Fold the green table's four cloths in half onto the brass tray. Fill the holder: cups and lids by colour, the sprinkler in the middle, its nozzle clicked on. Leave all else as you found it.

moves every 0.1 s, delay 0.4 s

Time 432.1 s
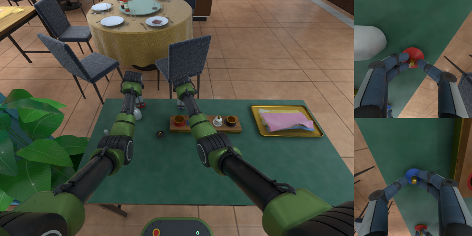C553 R506676409500600500490500401020t500481646i512518646m488518646e532626310 L444676413500600500471500596017t500517644i512483646m488484646e447629310 E500552

R501499498
R502499498
hold
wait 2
R500499499t500504500i500497500m500497500 Lt500496500i500504500m500504500
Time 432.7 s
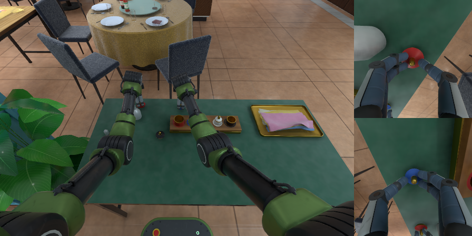C553 R506676409500600500490500401020t500481646i512518646m488518646e532626310 L444676414500600500471500596020t500520645i512482647m488482647e447629310 E500552

R499499499t500505500i500496500m500496500 Lt500495500i500505500m500505500
Rt500505500i500496500m500496500 Lt500495500i500505500m500505500
Rt500505500i500496500m500496500 Lt500495500i500505500m500505500
Rt500505500i500496500m500496500 Lt500495500i500505500m500505500
Rt500505500i500496500m500496500 Lt500495500i500505500m500505500
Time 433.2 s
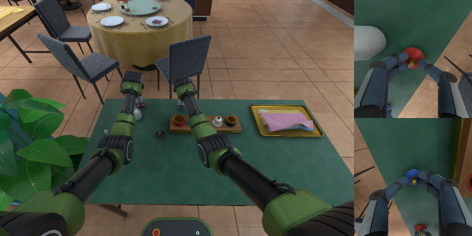C553 R506677409500600500490500401017t500483646i512517646m488517646e533626310 L444676414500600500471500596017t500518645i512484647m488484647e447629310 E500552

Rt500505500i500496500m500496500 Lt500500499i500505500m500505500
R501499499t500500499i500496500m500495500 Lt500501500i500505500m500506500
Ri500496500m500495500 Lt500497499i500501499m500502499
Ri500495500m500500499 Lt500493498i500503498m500504498
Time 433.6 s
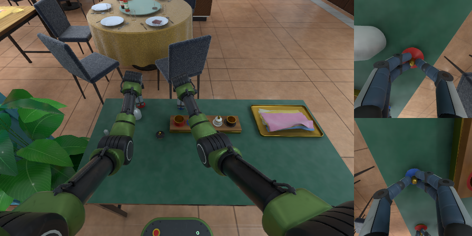C553 R506676409500600500490500401007t500488646i512512646m488512646e532626310 L444676414500600500471500596006t500512646i512489647m488489647e447629310 E500552

Ri500498500m500498499 Lt500489496i500504497m500505497
Rt500505499i500498499m500496499 Li500505498
Rt500508497i500496498m500493498 Lt500492497m500506497
Rm500494498
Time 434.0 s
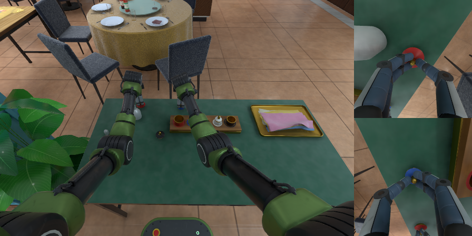C553 R506676410499600500490500401004t500488646i512509647m488510647e532626310 L444676414500600500471500596004t500513646i512493647m488491647e447629311 E500552

R500495499t500506498i500497498m500495498
R500488499i500497498m500494498
R501478497m500495498
R502468495t500504498i500497499
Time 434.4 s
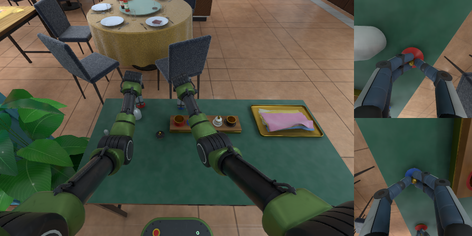C553 R506676410500600500490500401002t500489645i512507646m488510647e532626310 L444676414500600500471500596001t500510645i512493646m488492646e447629311 E500552

R505464488
R509465481
R513472473
R515479467t500506498m500494498
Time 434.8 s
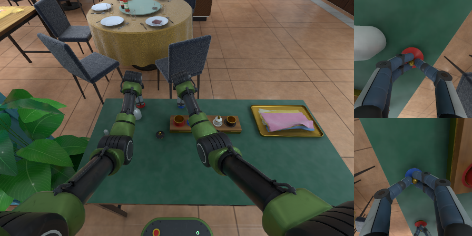C553 R506672409500600500490500401001t500490645i512507646m488510647e532626310 L444676414500600500471500596001t500510645i512493646m488492646e447629310 E500552

R517486463500500499500i500496498m500493497
R517491460
R517494460
R516496459i500497499
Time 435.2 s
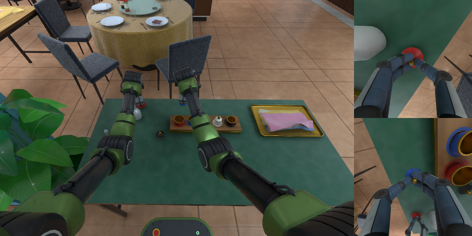C553 R509661403500600500490500401001t500490645i512507646m488509647e534629307 L444676414500600500471500596001t500510645i512493646m488492646e447629310 E500552

R516497461
R515498463
R512499469
R509499476
